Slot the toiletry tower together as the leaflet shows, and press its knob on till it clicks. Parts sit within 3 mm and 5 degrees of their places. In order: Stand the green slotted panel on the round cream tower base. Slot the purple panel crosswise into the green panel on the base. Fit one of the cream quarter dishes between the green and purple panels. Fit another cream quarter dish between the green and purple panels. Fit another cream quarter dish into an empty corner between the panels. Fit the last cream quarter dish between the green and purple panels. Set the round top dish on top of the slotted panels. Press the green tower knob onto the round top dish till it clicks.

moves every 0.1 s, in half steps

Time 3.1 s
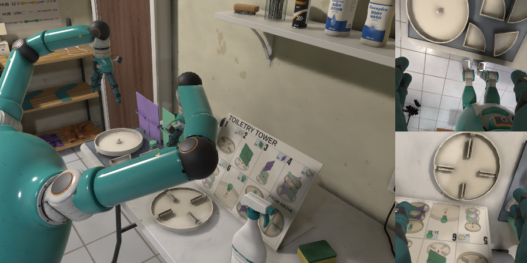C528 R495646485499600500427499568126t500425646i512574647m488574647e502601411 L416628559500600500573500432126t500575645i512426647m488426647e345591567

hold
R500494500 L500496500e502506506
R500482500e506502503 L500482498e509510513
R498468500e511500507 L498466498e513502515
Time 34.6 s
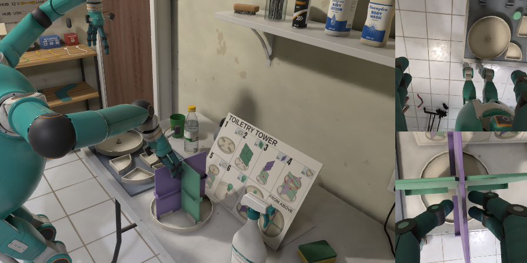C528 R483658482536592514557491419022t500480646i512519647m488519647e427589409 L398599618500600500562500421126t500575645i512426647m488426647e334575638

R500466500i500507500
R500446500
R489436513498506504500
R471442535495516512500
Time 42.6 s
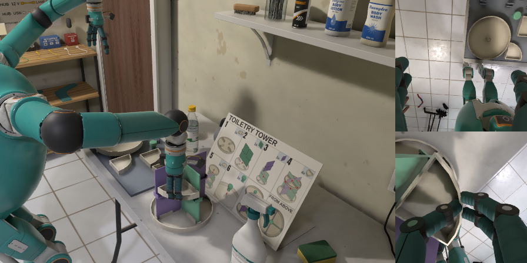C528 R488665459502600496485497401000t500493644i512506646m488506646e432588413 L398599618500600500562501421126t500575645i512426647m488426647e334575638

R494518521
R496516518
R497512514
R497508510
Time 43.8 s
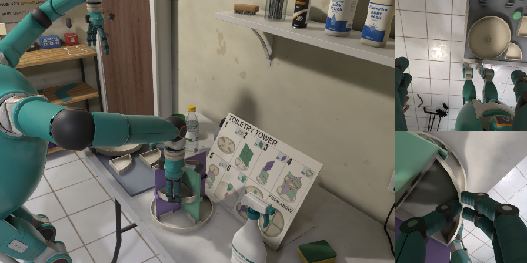C528 R487672464502600496485497401000t500494644i512506646m488506646e436588417 L398599618500600500562500421126t500575645i512426647m488426647e334575638

hold
Rt500516492i500486494m500488495
Rt500501500i500499500m500499500
Rt500499500i500501500m500501500
Rt500497500i500502500m500502500
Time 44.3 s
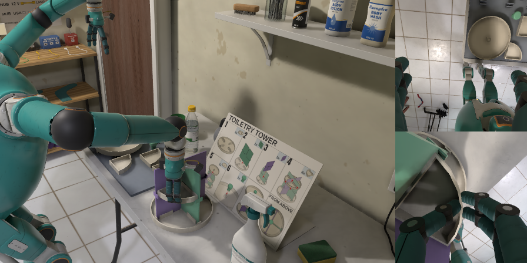C528 R487672464502600496485497401000t500492645i512507647m488507647e436588416 L398599618500600500562500421126t500575645i512426647m488426647e334575638

Rt500497499i500503499m500503499
Rt500494500i500507500m500506500
Rt500494500m500506500
Rt500496501i500505500
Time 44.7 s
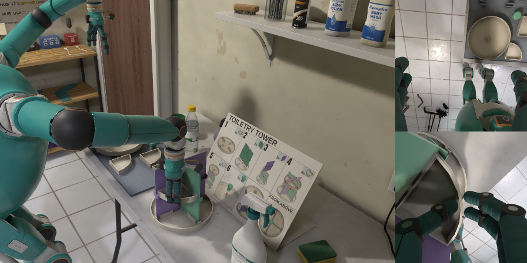C528 R487672464502600496485497401009t500486645i512513647m488512646e436588416 L398599618500600500562500421126t500575645i512426647m488426647e334575638

Rt500498501
hold
R500494500t500495500i500505500m500505500
R500484500t500494500
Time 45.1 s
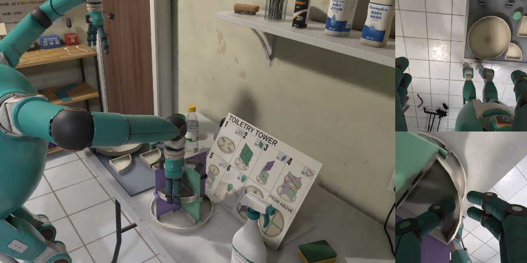C528 R487671464502600496485497401017t500483645i512516646m488516646e436588416 L398599618500600500562501421126t500575645i512426647m488426647e334575638

R500462500
R498438502t500498500
R495416508
R487402517500498502500
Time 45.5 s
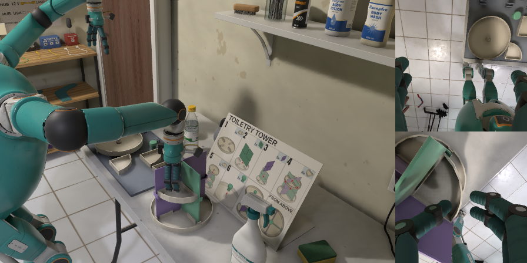C528 R486656465502600496486497401023t500479645i512519647m488519646e434587415 L398599618500600500562501421126t500575645i512426647m488426647e334575638

R477406538
R463426561
R452456580
R447488591502498500500
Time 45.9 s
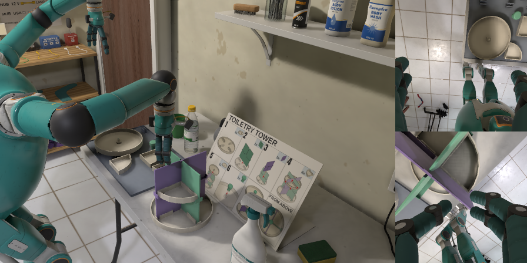C528 R478643479502600497487497401023t500479645i512519647m488519646e436586417 L398599618500600500562501421126t500575645i512426647m488426647e334575638

R447518593
R449538590
R455552590e547494556
R463562587502498502500e547492564
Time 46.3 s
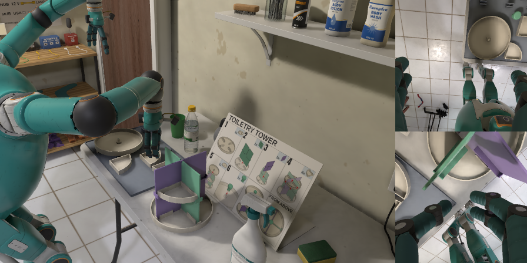C528 R468650496501600497487497401023t500479645i512519647m488519646e445585427 L398599618500600501562501421126t500575645i512426647m488426647e334575638

R475566584e548496572
R485572582
R497572583
R509572586
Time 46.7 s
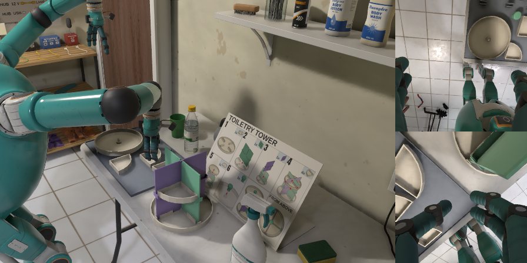C528 R464667517500600498488498401023t500479645i512519647m488519646e456586444 L398599618500600501562501421126t500575645i512426647m488426647e334575638

R519570583502498500500
R527568580e531530586
R530560570504498498500e522530574
R529550556e515528561
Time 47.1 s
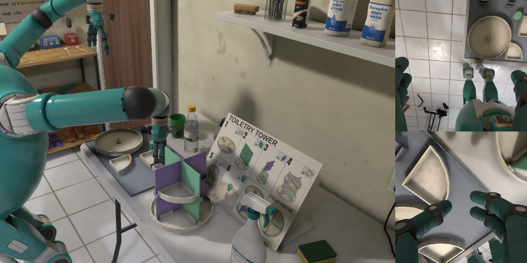C528 R470681533500600499489499401023t500479645i512519647m488519646e463593463 L398599618500600500562501421126t500575645i512426647m488426647e335576638

R523536538e507518542
R512528519502498500500
R505516508
R502510502500500500500
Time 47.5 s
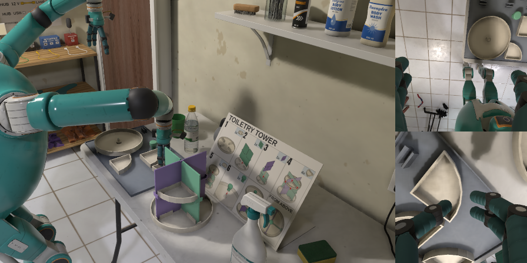C528 R472687537500600500490500400023t500479645i512519647m488519646e464596469 L398599618500600500562501421126t500575645i512426647m488426647e334575638

hold
hold
hold
R500514498502502500500
R502532496502504500500t500504500i500496500m500497500
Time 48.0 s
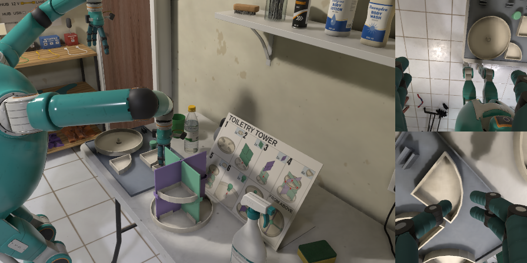C528 R472688537500600500489500401023t500479645i512519647m488519646e464597470 L398599618500600500562500421126t500575645i512426647m488426647e334575638

R502546496t500505500i500495500m500496500
R502546500500502500500
R502538500t500503499i500498499
R502524500t500510496i500492497m500492498
